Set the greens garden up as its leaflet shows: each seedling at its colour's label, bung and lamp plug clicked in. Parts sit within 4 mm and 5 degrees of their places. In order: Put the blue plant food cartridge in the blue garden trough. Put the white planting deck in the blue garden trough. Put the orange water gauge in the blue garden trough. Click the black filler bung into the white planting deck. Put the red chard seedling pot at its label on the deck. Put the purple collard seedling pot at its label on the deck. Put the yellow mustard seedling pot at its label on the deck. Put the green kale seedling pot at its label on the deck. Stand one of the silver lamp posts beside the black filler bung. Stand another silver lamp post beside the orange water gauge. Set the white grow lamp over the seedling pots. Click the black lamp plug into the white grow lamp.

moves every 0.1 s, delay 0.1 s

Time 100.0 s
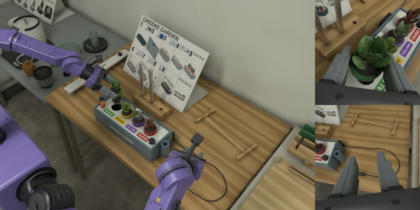C547 R528706394532562572591500459032e470721300 L458741496579560485481500402053e336683513

hold
hold
hold
hold
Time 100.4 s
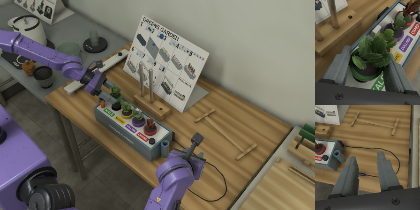C547 R528706394532562572591500459032e470721300 L458745494579560484480500402053e337684513

L501507500
L501516500
L501526500
L500531500e518493497
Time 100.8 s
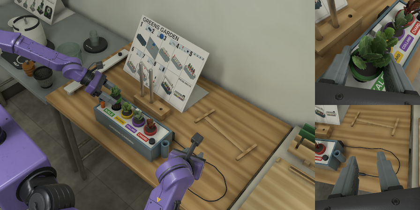C547 R528706394532562572591500459032e470721300 L458747494579560484480500402053e338684514

L500528500500499500500e518491496
L500521500e515493497
L500512499
hold
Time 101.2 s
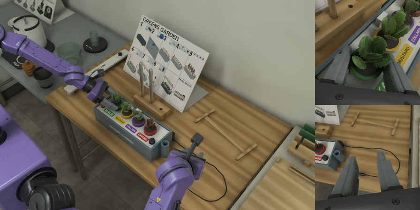C547 R528707394532562572591500459032e470722300 L459757494579560484480500402053e343682513

hold
hold
hold
L499501500500500500508
